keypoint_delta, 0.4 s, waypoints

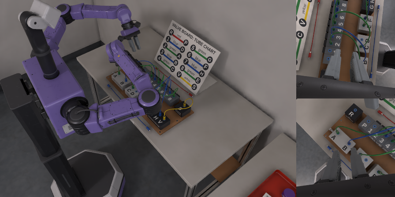R -167 962 1095, 0 85 53, 100 -1 2, 23. L -85 959 1209, 31 86 -41, -80 0 -60, 23. Base. Camera 2045, -1 76 65, 100 2 0

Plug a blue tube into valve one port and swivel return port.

R574482423495535388491535413 L442485433440533577440534577
